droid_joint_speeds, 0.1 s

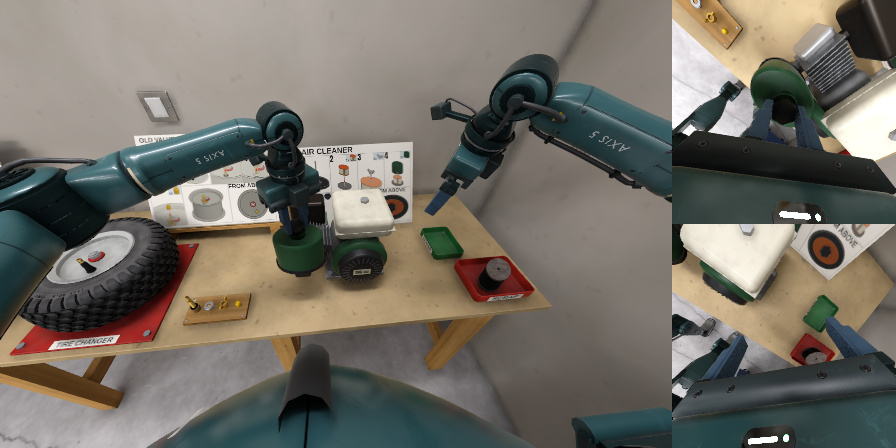R joints 89 59 -71 109 -97 93 -2, 487 -265 329, 32 5 -94, 74 -63 22, 110. L joints 88 19 -81 87 -93 98 102, 485 48 260, 1 0 -100, 58 -82 1, 31. Torso joints 454. Base. Head -5 42. Camera 112 -7 589, 74 -7 -67, -9 -100 0

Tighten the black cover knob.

[0.00, 0.00, 0.00, 0.01, 0.00, 0.00, 0.00, 0.00, 0.01, 0.03, -0.02, 0.05, 0.03, -0.02, -2.23, 1.00, 0.000, 0.000, 0.000, 0.00, 0.00, 0.00]
